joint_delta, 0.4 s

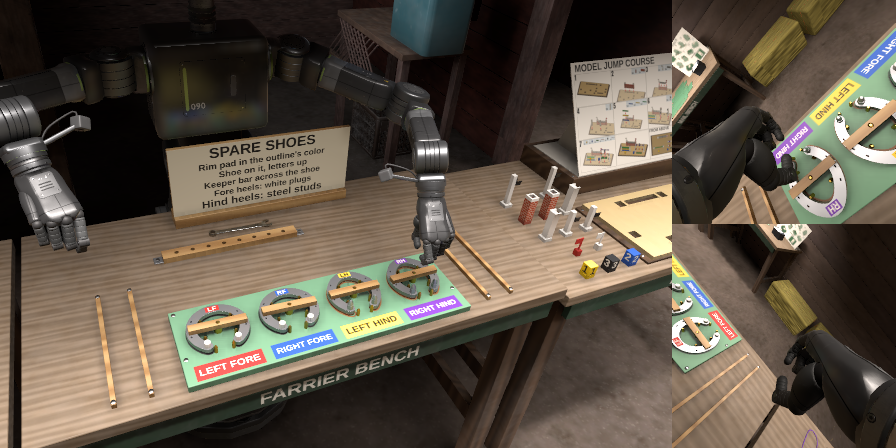R joints 90 66 -72 92 87 -71 6, 524 -356 301, 0 1 -100, 94 35 0, 10, tips 17 29 106, 17 65 108, 7 43 74, -10 40 66, -22 39 59. L joints 71 51 -68 78 69 -66 14, 578 327 141, -14 3 -99, -97 20 14, 12, tips 17 -26 107, 18 -64 107, 6 -43 74, -10 -41 66, -21 -39 59. Torso joints 379. Base. Camera 1366 -294 920, -72 37 -59, 41 91 7

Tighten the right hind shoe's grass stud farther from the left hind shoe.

R499500500499500501500500t500500500i500500500m500500500r500500500l500500500 L471511472545280438969497t501496499i500501500m500499500r500500500l500500500 B500500500
